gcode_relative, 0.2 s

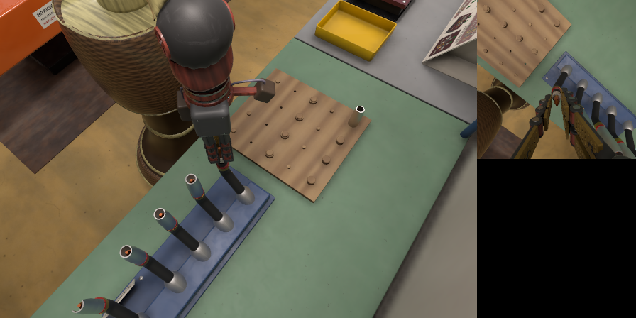R 514 -236 201, 0 0 -100, 65 -76 0, 18. Camera 719 -423 711, -29 33 -90, 82 58 -5

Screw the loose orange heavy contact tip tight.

G91 G1 X-0.3 Y0.2 Z0.3 A0.0 B0.0 C24.1 S17.7
